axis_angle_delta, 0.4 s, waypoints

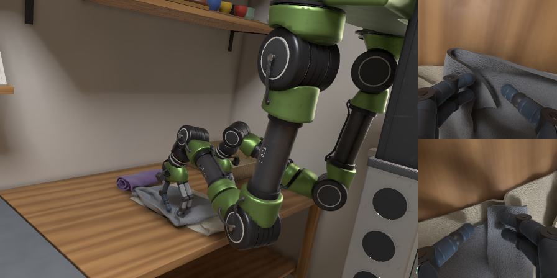R 460 -101 37, -17 0 -99, -98 8 17, 33, tips 0 -26 146, 12 24 146, -12 25 147. L 469 109 38, -17 1 -98, 98 8 -17, 34, tips 0 26 146, 12 -25 147, -12 -25 146. Base. Camera -284 892 533, 62 -75 -23, -74 -66 13

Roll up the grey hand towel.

right position: 0.7 0.1 2.0; rotation: -0.01 -1.00 0.00 6.7; gripper: 3.9; thumb: 0.0 -0.3 0.0; index: 0.0 0.3 0.0; middle: 0.0 0.3 0.0
left position: 0.7 -0.2 1.9; rotation: -0.03 -1.00 0.00 7.0; gripper: 3.9; thumb: 0.0 0.2 0.0; index: 0.0 -0.3 0.0; middle: 0.0 -0.3 0.0
base: 0.0 0.0 0.0
